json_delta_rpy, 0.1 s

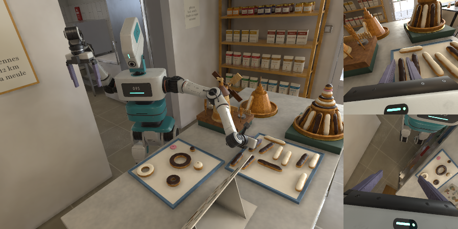R 416 -146 466, 0 0 -100, 0 100 0, 128. L 281 735 66, -73 50 -47, 56 83 0, 38. Base. Camera 1373 577 822, -85 -25 -47, -23 97 -11

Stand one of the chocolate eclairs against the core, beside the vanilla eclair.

{"left": {"position": {"x": -2.2, "y": 0.4, "z": -9.4}}}
